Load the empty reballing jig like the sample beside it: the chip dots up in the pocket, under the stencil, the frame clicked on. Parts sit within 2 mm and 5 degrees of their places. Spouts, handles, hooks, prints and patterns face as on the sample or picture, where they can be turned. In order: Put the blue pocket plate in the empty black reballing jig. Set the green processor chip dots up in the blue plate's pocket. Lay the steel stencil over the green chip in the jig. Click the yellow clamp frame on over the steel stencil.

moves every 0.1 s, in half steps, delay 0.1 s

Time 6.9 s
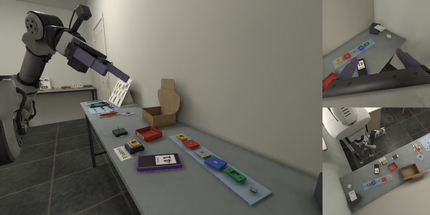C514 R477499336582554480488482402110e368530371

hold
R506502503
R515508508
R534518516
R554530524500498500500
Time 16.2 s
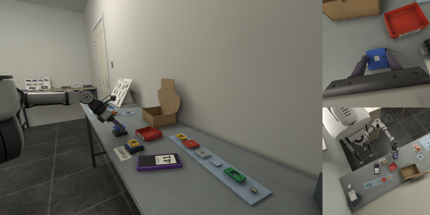C514 R445569431552577536556500417055e348518349

R500518500
R500512500
hold
R500502500
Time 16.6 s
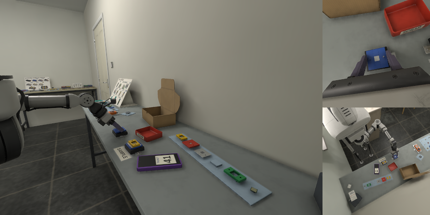C514 R445573431552577536556500417055e348519349

hold
hold
R500500500500500500506
hold
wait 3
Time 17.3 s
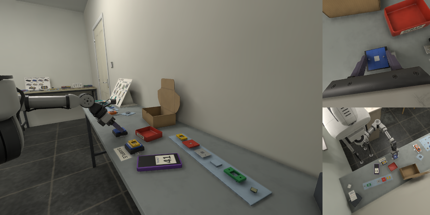C514 R445573431552577536556500417059e348519349

hold
R500494500
R500482498
R509468491500500500469
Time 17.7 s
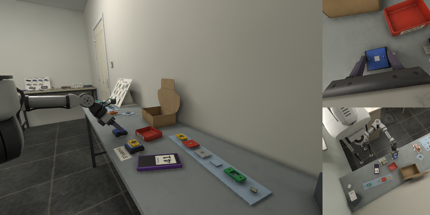C514 R445572431552577536556500417061e348519349

R527458479
R549458459
R571466440498498500500
R584478429498496500500
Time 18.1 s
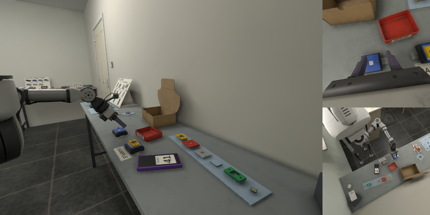C514 R452564425552577536557500418047e349514350

R589490425500496500500
R591496424500496500500
R591500424500496500500
R589500423500496500500
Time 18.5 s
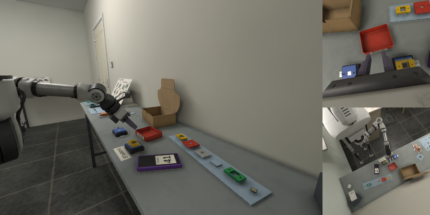C514 R470562410551578538559500420030e355505356

R589500425498494500500e564488561
R589500425498494498500e575486563
R589500425500496500500e589490566
R589502423500496500500e599496567
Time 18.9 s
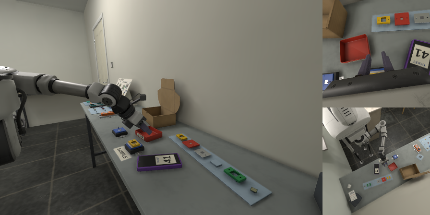C514 R488562395549577539562500422030e368502368

R591500424500494500500e613496567
R589500425e624496558
R589500423500496500500e633492549
R589500425498494500500e638494540
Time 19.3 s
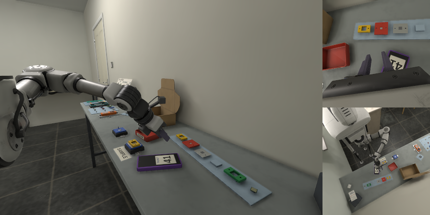C514 R507562379548577541565501424030e391501382

R589500425e644496526
R589500425500496500500e645496514
R589500423500496500500e645494502
R589500423500494500500
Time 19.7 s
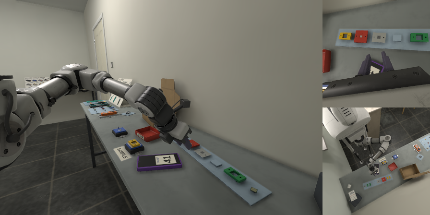C514 R526562364546578543568500426030e421500388

R589502425
R589502425500496498500
R589504425500496498500
R587508425500496500500
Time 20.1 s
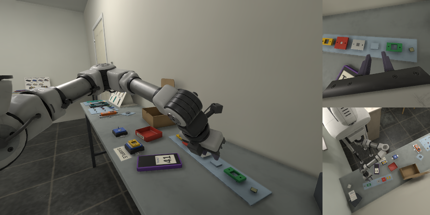C514 R544562348545577545570500429030e450500384

R584514429500496500500
R573520438
R558524452500498498500
R540522466
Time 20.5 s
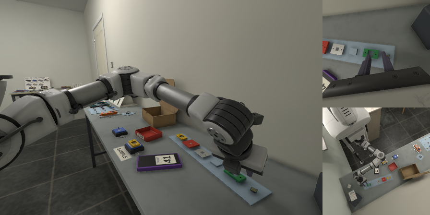C514 R561565334544577546572500431030e473503374

R525520479
R513514487
R507510495
hold
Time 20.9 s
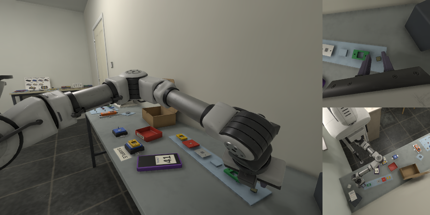C514 R566569330544577546572500431030e480507369

R500502500
hold
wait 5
R502506500500498502500
R502514500
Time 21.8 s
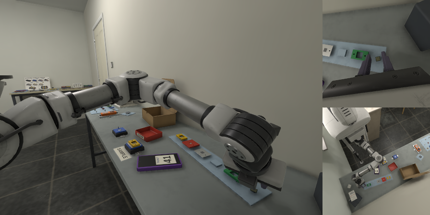C514 R566570330544577546572500431030e481507369

R502520500500498500500
R502518500
R500514500
R500510500
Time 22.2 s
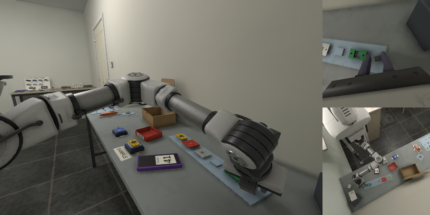C514 R566573330543577547573500432030e482509369

hold
R500502500
R500500500500500500483
hold
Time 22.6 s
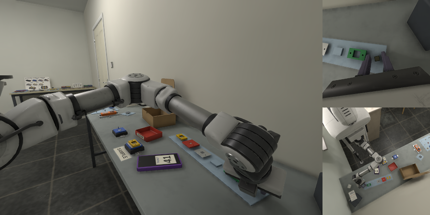C514 R566574330543577547573500432030e482510369

hold
hold
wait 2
R500490500
R498476502
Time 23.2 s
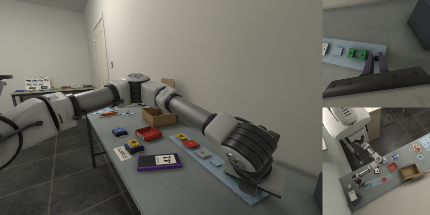C514 R566574330543577547573500432015e482510369

R485458512500498500500
R469450527500494500500
R444454548500486500500e449464528
R426466564500478500500e436468535
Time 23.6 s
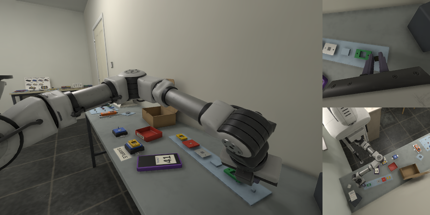C514 R563567333543577547574500433015e478506371

R413480573500474500500e427474538
R411490575500470502500e427486538
R409496576500468502500e426492536
R409500576500468502500e424494532
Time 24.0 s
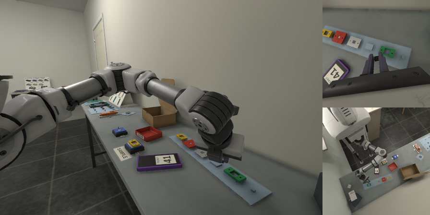C514 R546562347534577554585500447015e464500378

R409500576500470500500
R409502576500470500500
R409502576500468500500
R409502576500468502500
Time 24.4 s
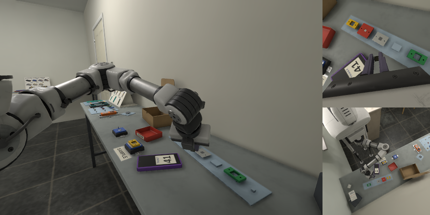C514 R527562362522577560594499467015e447499384

R409500574500468502500
R409500574502470502500
R409500574502470500500
R409500576500468500500
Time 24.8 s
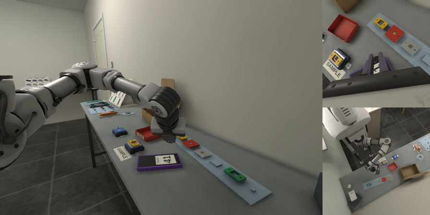C514 R508562378507577563599500488015e429498387

R409500576500468500500
R409500574500470500500
R409500574500470502500
R409500574500468502500
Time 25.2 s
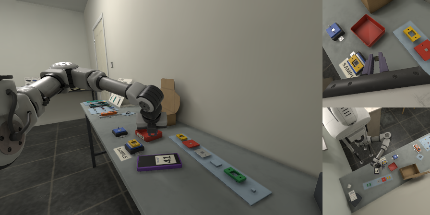C514 R489562393494577563599500510015e410498386

R409500574500468500500
R409500574502470500500
R409502574502470500500
R411504575500470500500
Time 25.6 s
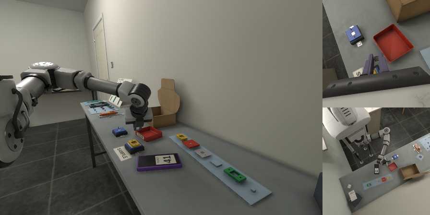C514 R468562411478577560594500535015e391499381

R411508573500470500500
R416514569500472500500
R427522558500480502500
R442526548502488500500
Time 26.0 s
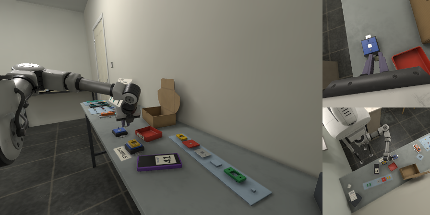C514 R450564425466578553585500553015e382501377

R460526532502494500500
R476524519
R491518509
R495510506
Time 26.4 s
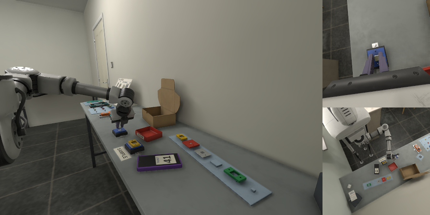C514 R443569431464577552583500556015e379503376

hold
hold
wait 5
R500502500
R500504500
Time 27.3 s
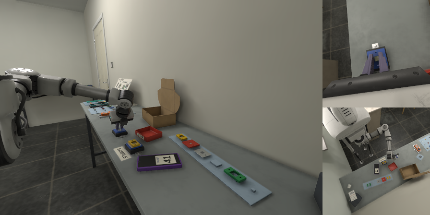C514 R442570432464577553583500556015e379504376

R500506500
hold
R500502500
hold
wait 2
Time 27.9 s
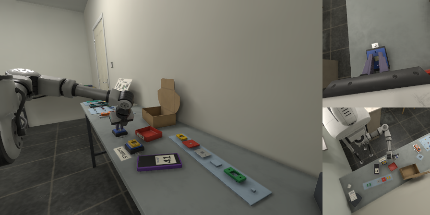C514 R442571432464577553583500556015e379504377

hold
R500500500500498500510
hold
hold
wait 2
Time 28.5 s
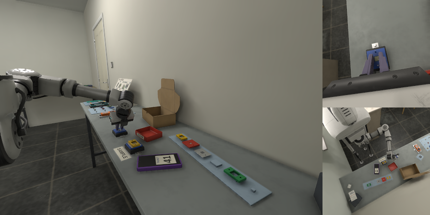C514 R442571432464577552582500557024e379504377

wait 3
R500490500
R504478496500502500537
R519466490500506500500
R540462480500512500500
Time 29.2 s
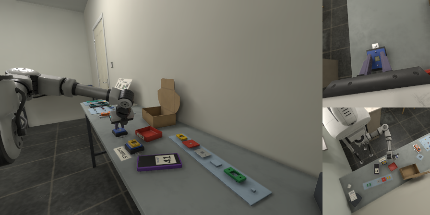C514 R442569432464577552582500557025e379503376

R566468465500526500500
R588478455500540500500
R596486450500550500500
R600492449500552500500
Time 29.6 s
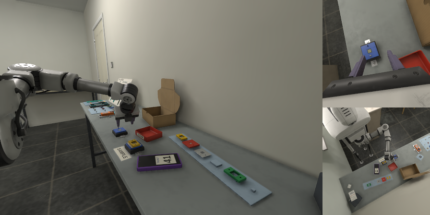C514 R455563425474577558591500541062e383499377

R603498447500554500500
R603500447500554500500e533496514
R603500447500554500500e535496514
R603500445500554500500
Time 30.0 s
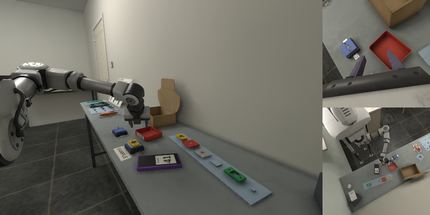C514 R476562415497577564600501505062e389499380

R603500445498554498500
R601500445498554498500
R599500445500554498500
R601500445500556500500
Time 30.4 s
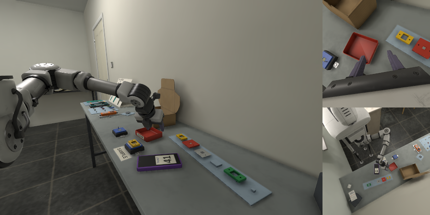C514 R500562402524577559592500462062e399500384

R601500445500556500500e547506513
R601502445500554498500e547508513
R601504445500554498500e549512514
R599510447500552498500e555518512
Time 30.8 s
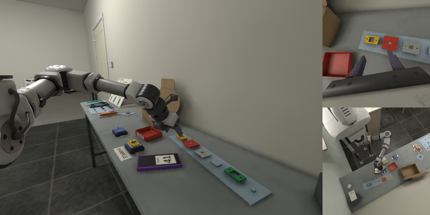C514 R518562392543577547574500433062e407501386

R590514450500548500500
R580520455500540500500
R562522465500528498500
R545524473498516498500
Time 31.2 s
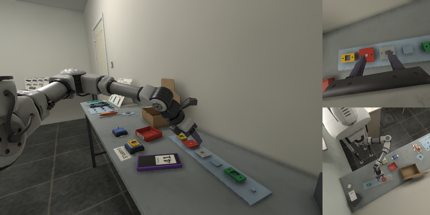C514 R539565380557577529545501411062e421506389

R528518485
R515514492500502500500
R506510497
R504506498
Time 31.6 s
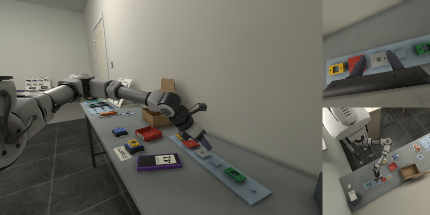C514 R544569378558577526541500409062e425509390

hold
R500500500
hold
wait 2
R498508498
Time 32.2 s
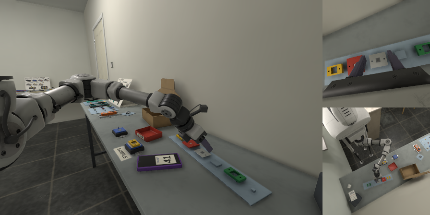C514 R544569377558577526541500409062e426509390

R496514498500498500500
R496520498
R498520500
R500518500
